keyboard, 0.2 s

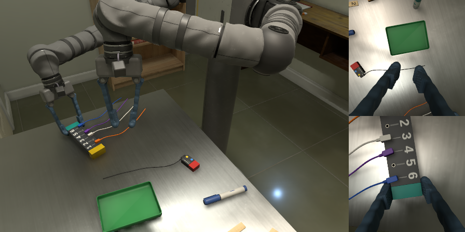R -364 676 754, 23 94 -24, -71 0 -70, 49. L -125 455 529, -1 96 -26, -100 -1 -1, 24. Camera 700, 0 64 77, 100 0 0

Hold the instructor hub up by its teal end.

R> d1 r23 w1 x10 L> a24 f15 w26
